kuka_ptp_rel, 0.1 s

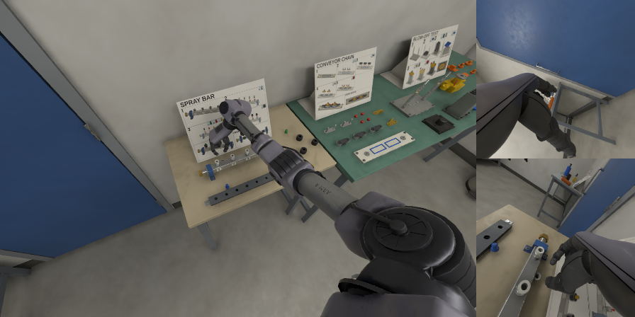R joints 41 27 53 55 -88 -67, 582 -425 940, -8 4 -100, 58 81 -2, 13, tips 15 27 125, 22 66 126, 5 44 74, -11 40 66, -27 38 60. L joints -10 24 110 154 41 -161, 503 376 929, 42 55 -72, -89 9 -45, 96, tips 15 12 123, 26 -105 124, 5 -106 125, -16 -106 122, -40 -102 103. Torso joints 554. Base. Head -53 56. Camera 203 -57 1655, 34 -44 -83, -80 -60 0

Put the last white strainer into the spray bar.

R: PTP_REL {A1 -0.71, A2 0.01, A3 0.63, A4 0.20, A5 0.19, A6 0.15}
R: GRIP(12.6)
L: PTP_REL {A1 -0.05, A2 0.04, A3 0.04, A4 0.00, A5 0.02, A6 0.04}
